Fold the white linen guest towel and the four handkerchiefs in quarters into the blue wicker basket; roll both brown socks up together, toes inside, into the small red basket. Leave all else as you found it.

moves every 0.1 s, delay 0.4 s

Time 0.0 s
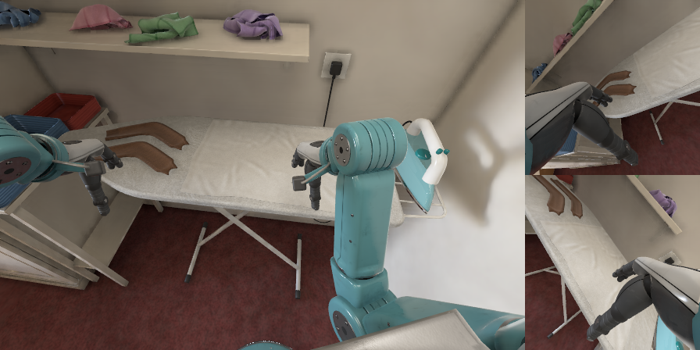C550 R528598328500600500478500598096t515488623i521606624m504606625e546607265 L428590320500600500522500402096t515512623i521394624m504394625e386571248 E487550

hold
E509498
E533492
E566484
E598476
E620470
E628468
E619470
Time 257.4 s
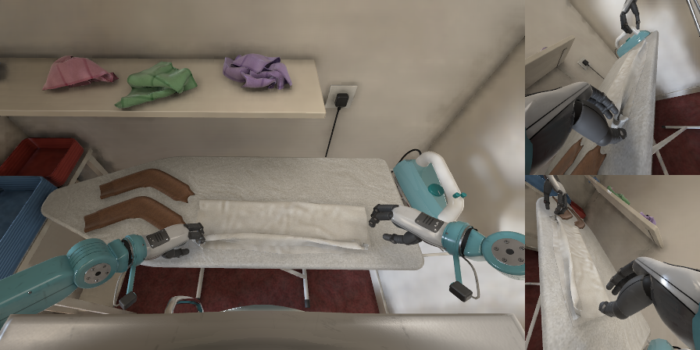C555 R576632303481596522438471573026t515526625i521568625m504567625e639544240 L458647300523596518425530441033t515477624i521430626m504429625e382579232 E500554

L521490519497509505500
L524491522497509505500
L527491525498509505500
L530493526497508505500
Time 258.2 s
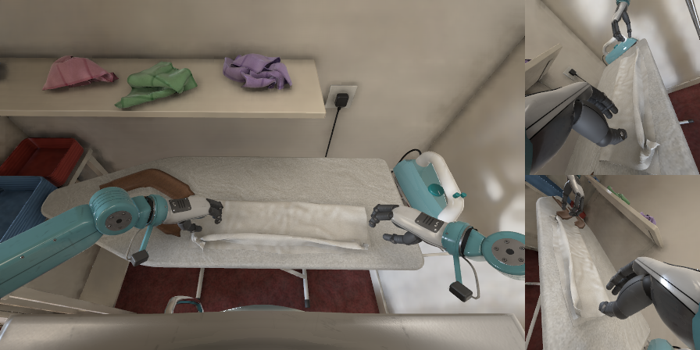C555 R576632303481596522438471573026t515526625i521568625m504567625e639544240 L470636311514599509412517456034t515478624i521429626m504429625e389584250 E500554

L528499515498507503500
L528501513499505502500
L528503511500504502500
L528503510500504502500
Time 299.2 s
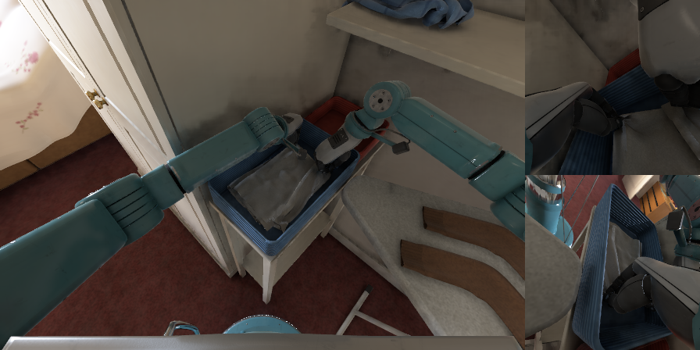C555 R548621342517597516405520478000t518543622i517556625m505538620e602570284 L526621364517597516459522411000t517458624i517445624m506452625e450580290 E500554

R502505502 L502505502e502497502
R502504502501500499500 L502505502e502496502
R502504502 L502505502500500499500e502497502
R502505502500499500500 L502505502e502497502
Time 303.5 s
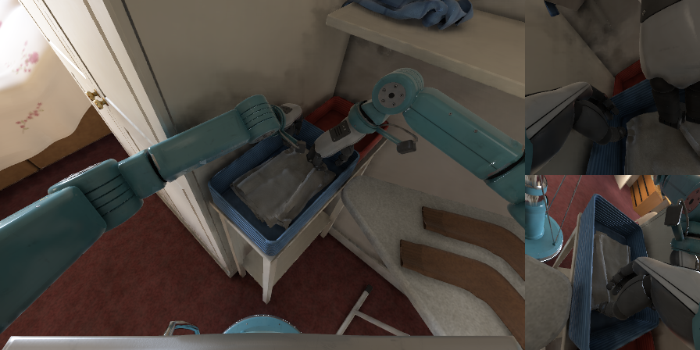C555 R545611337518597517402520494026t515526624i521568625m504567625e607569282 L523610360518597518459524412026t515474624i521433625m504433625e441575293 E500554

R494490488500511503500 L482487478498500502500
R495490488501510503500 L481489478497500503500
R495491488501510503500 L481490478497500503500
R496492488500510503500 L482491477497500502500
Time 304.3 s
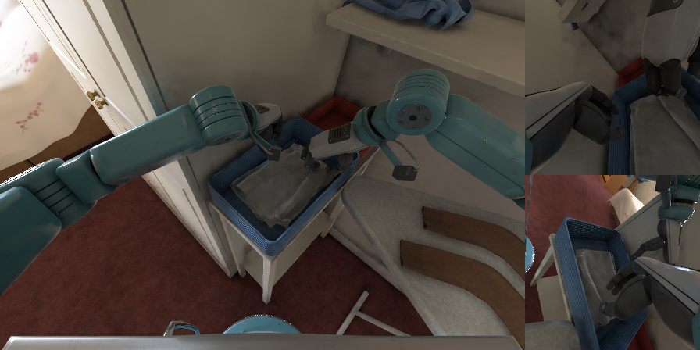C555 R539600325515598515404511525026t515526624i521568625m504567625e613569277 L509598342513598513459518411026t515474624i521433625m504433625e424573291 E500554

R498495488501513503500 L481496477498500502500
R498496489501513503500 L482497478498500502500
R498497490500511503500 L484498480
R499497492500509502500 L487499484499501501500
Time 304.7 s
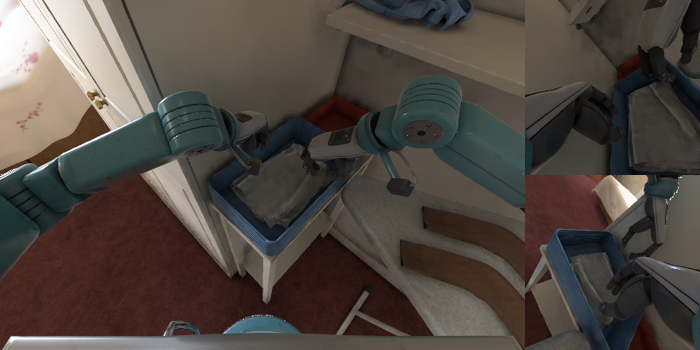C555 R537597319514598513410507543026t515526624i521568625m504567625e614570275 L499594331510599510458514410026t515474624i521433625m504433625e416573289 E500554

R499498494500507501500 L490500488499500501500
R499499496500504501500 L494500492499500501500
hold
hold
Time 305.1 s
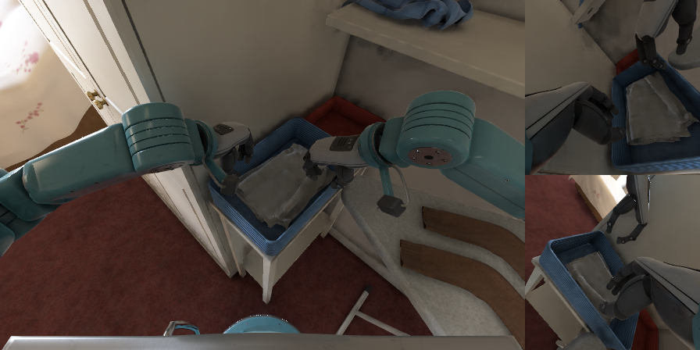C555 R536595315511599511420502559026t515526624i521568625m504567625e614571273 L492593321508599508458511410026t515474624i521433625m504433625e409572285 E500554

hold
R500499501 L500499500
R500496500 L500497500
R500493500e500492500 L500493500e501497497
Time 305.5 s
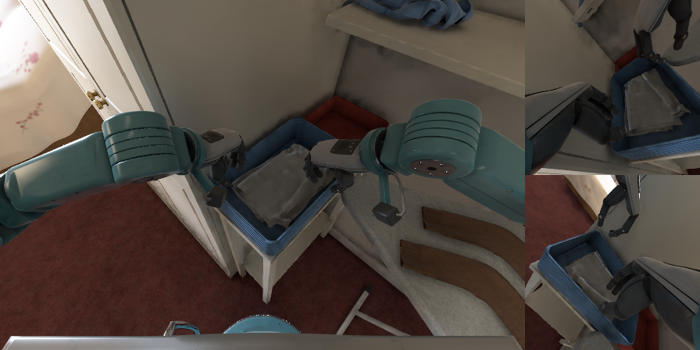C555 R535594313511599510424501565026t515526624i521568625m504567625e614572273 L489593317507599507457510410026t515474624i521433625m504433625e406572283 E500554

R500490500e499488497 L500489500e502494494
R500486499e499485496 L500486499e502490494
R500483499e499483496 L500484499e502486494
R500480500e499480496 L500480500e502483494
R500477500e498478497 L500476500e503481495
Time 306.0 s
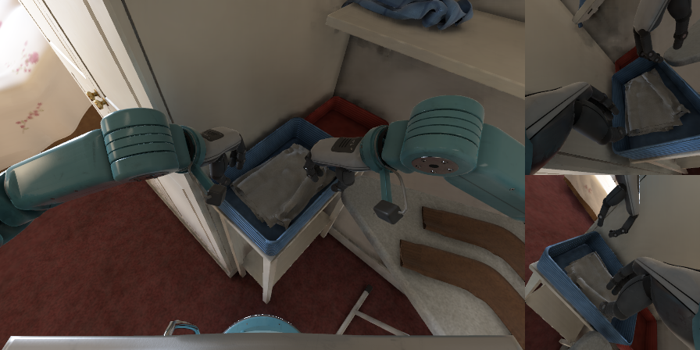C555 R535593313511599510424501565026t515526624i521568625m504567625e614571273 L489592317507600507457509410026t515474624i521433625m504433625e406571283 E500554

R500475500e498477499 L500474500e503480496
R500475500e498477499 L500475500e503480497
R500478500e499479498 L500478500e502480496
R500480500e499480497 L500481500e501481496
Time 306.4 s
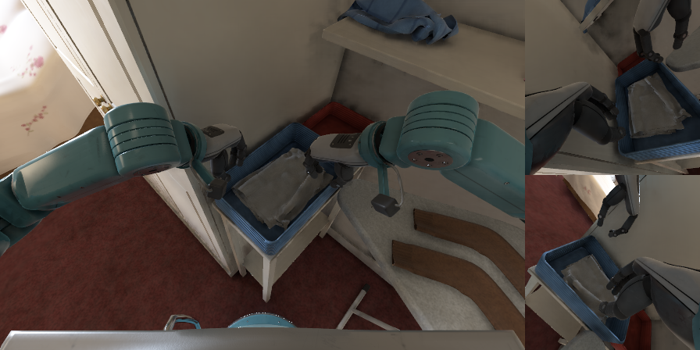C555 R535594315511599510424501565026t515526624i521568625m504567625e613572274 L489592320507600507457509410026t515474624i521433625m504433625e407574284 E500554

R500480500e499480497 L500480500e501481496
R500480500e499479497 L500479501e502481496
R500479500e499479497 L500479501e502480496
R500480500e499479497 L500481500e501480496
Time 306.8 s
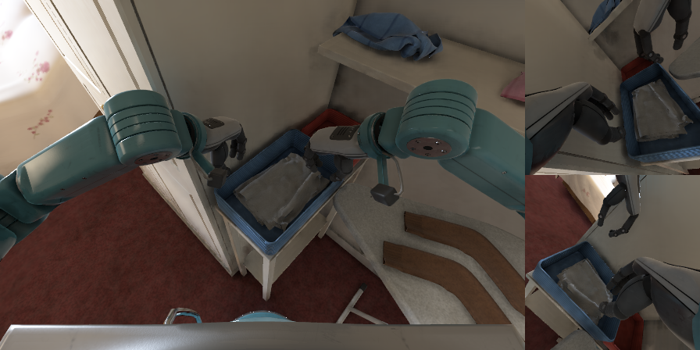C555 R535592318511599510424501565026t515526624i521568625m504567625e612570276 L489591322507600507457509410026t515474624i521433625m504433625e408573285 E500554

R500480500e499479498 L500480500e501480496
R500481500e499479497 L500480500e501481496
R500479500e499479498 L500479500e501480497
R500479500e499479498 L500480500e501480497
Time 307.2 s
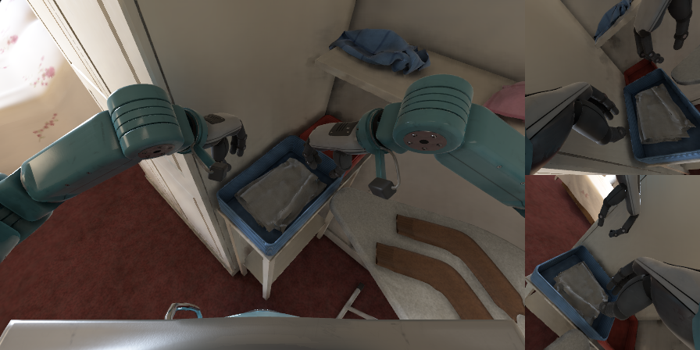C555 R535592320511599510424501565026t515526624i521568625m504567625e612571277 L489591325507600507457509410026t515474624i521433625m504433625e409575285 E500554

R500480500e499479498 L500480500e501481497
R500480500e499479498 L500479500e501481497
R500479500e499479498 L500479500e501480497
R500478500e499478499 L500479500e501479498
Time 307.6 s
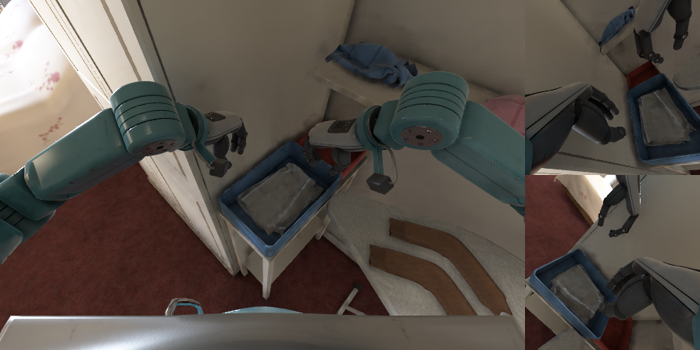C555 R535592322511599510424501565026t515526624i521568625m504567625e612571278 L489591327507600507457509410026t515474624i521433625m504433625e410575286 E500554

R500479500e500479499 L500479500e501481498
R500481500e499480499 L500480500e501482498
R500481500e499481498 L500481500e501482498
R500481500e499481498 L500482500e501482497
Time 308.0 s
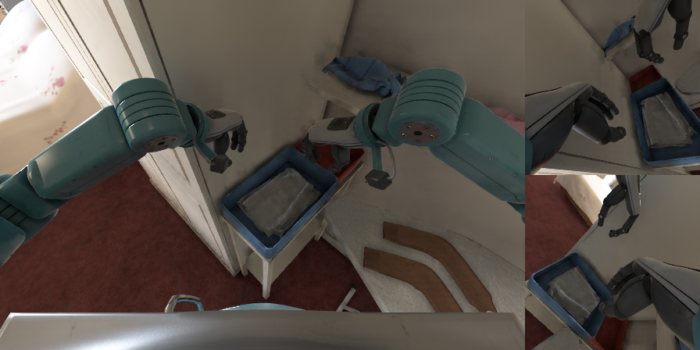C555 R535593324511599510424501565026t515526624i521568625m504567625e611571279 L489591329507600507457509410026t515474624i521433625m504433625e410576286 E500554

R500480500500501500500e499480499 L500480500e501481498
R500481500e500480499 L500480500e501481498
R500480501e500480499 L500480500e501481498
R501480501e500479499 L500480500e501481498
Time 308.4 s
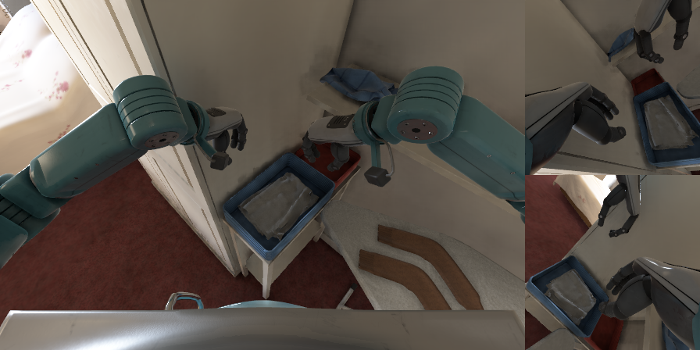C555 R535592325511599510424502565026t515526624i521568625m504567625e611570279 L489591330507600507457509410026t515474624i521433625m504433625e411575286 E500554

R500480500e500480499 L500480500e501481498
R500479499e499480499 L500479500e502481499
R500479500e499480499 L500480500e501481499
R500480500e500480499 L500480500e501481498
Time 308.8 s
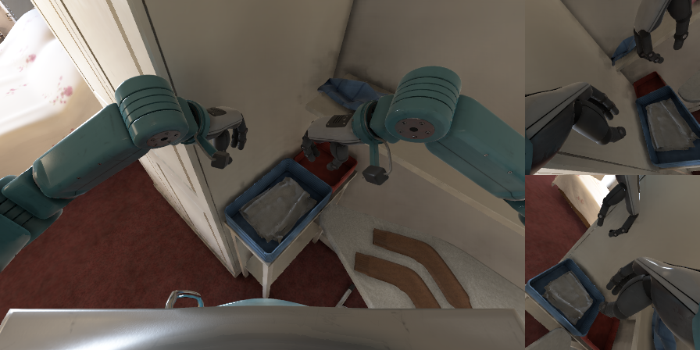C555 R535593326511599510424501565026t515526624i521568625m504567625e611570280 L489591330507600507457509410026t515474624i521433625m504433625e411576286 E500554

R500480500e500479499 L500480500e502481498
R500478500e500479500 L500478500e502481499
R500480500e499480500 L500480500e502482499
R500481500e499481499 L500481500e502483498
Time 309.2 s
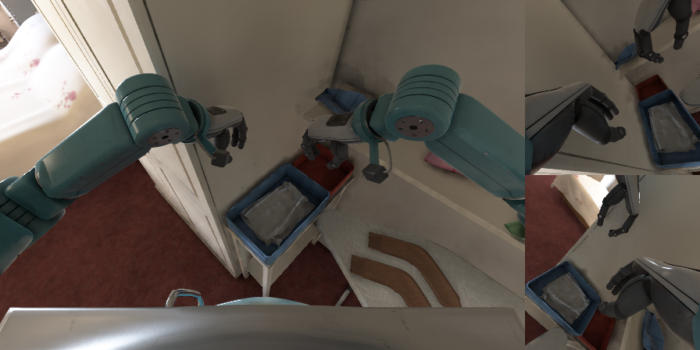C555 R535593326511599510424501565026t515526624i521568625m504567625e611570280 L489591331507600507457509410026t515474624i521433625m504433625e412576286 E500554

R500482500e500481498 L500482500e502483497
R500485500e500482497 L500485500e501484496
R500489500e500487498 L500489500e501488497
R500492500e499492499 L500492500e502494498
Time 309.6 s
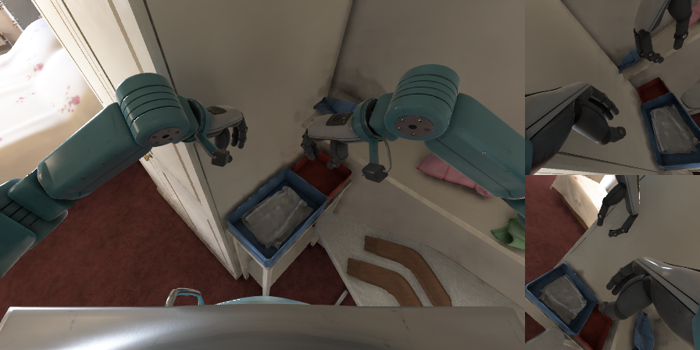C555 R535593327511599510424501565026t515526624i521568625m504567625e610571280 L489592331507600507457509410026t515474624i521433625m504433625e412578286 E500554

hold
hold
hold
hold
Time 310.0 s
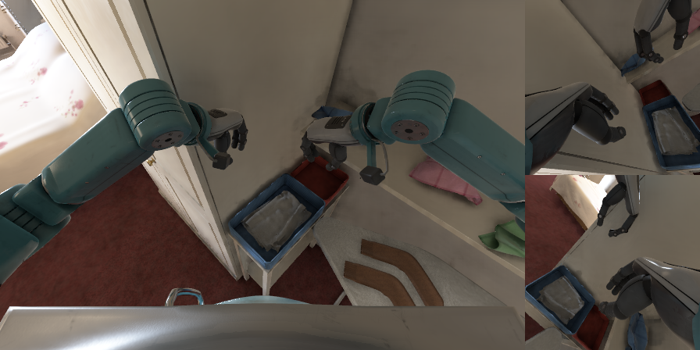C555 R535595327511599510424501565026t515526624i521568625m504567625e610573279 L489593332507600507457510410026t515474624i521433625m504433625e413580285 E500554

R506499503500501501500t500497500i500503500m500504500
R513500506499504501500t500496500i500504500m500505500
R521501510498506502500m500504500
R527502513498508503500
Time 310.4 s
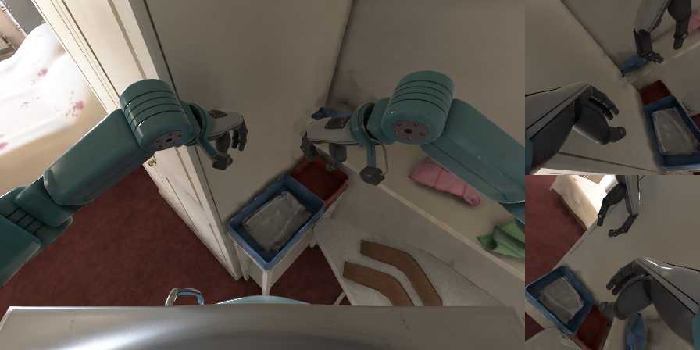C555 R535595327511599510424502565026t515526624i521568625m504567625e610573279 L489594332507600507457509410026t515474624i521433625m504433625e413581284 E500554

R533504516498510504500
R537505518497512504500
R538505520497512504500
R537506521497512504500
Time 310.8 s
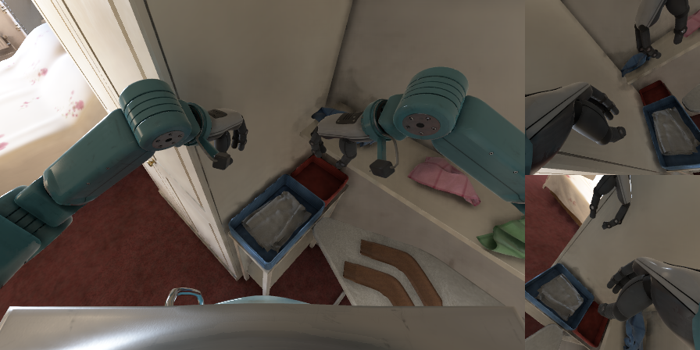C555 R542595330509599508429501570034t515523624i521571625m504571625e613572277 L489593332507600507457509410026t515474624i521433625m504433625e413581284 E500554

R536507521498512504500
R535508521499512503500
R534509522499512501500
R533511522500512500500
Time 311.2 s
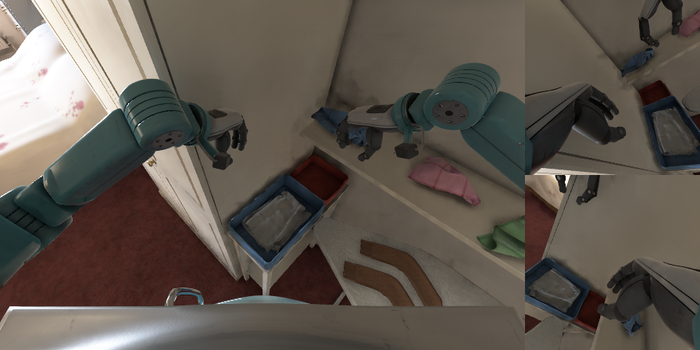C555 R558597338504600502442500581034t515522624i521572625m504571625e620569270 L489593332507600507457509410026t515474624i521433625m504433625e413581284 E500554

R533512523501511500500
R532513523500511500500
R529512521500510500500
R524511518501509499500
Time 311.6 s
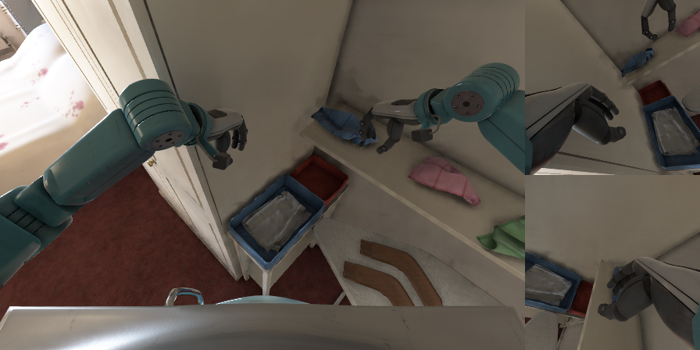C555 R573601347500600500457500590034t515522624i521572625m504571625e623568267 L489593332507600507457509410026t515474624i521433625m504433625e413581284 E500554

R518509514501507499500
R512507510500505499500
R506504505
R502501501
